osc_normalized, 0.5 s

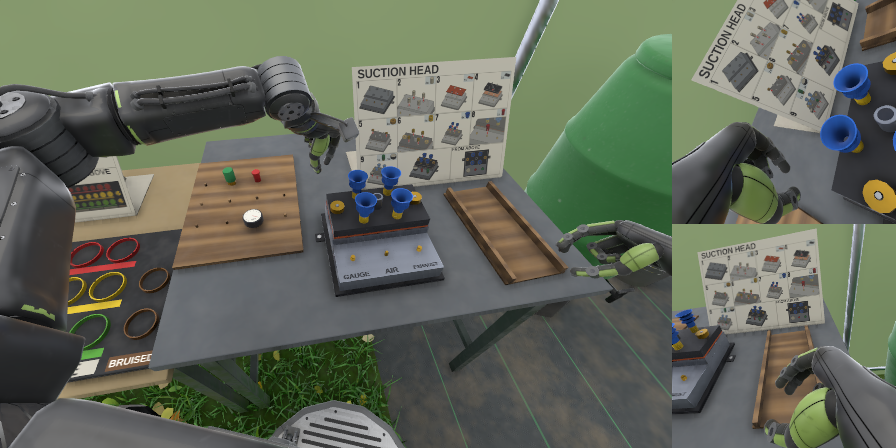R 445 -351 104, -4 72 -70, 100 8 2, 37, tips 15 21 124, 23 73 125, 7 73 125, -10 40 66, -21 39 59. L 574 130 149, 5 14 -99, -93 37 1, 9, tips 16 -30 123, 16 -64 124, 6 -44 73, -10 -40 65, -22 -39 59. Base. Head 10 49. Camera 99 12 512, 65 12 -75, 18 -98 0

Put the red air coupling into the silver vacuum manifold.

[0.000, 0.000, 0.000, 0.000, 0.000, 0.000, 0.23, 0.000, 0.000, 0.000, 0.000, 0.000, 0.000, 0.000, 0.000, 0.000, 0.000, 0.000, 0.000, 0.000, 0.000, 0.000, 0.237, 0.652, -0.222, 0.152, -0.061, -0.065, 0.69, -0.011, 0.080, 0.020, -0.009, -0.076, 0.021, 0.000, -0.001, 0.008, 0.000, 0.002, 0.015, 0.000, 0.000, 0.000, 0.000, 0.000, 0.000, 0.000, 0.000]
